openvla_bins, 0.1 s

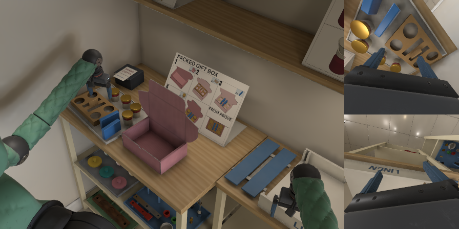R 400 351 1271, -1 76 65, -94 -23 26, 110. L -339 -97 1787, 4 69 72, -95 -19 24, 88. Base. Camera 1225, 0 -76 -65

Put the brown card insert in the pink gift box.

128 128 128 128 128 128 255 123 124 131 133 141 135 153 128 128 128
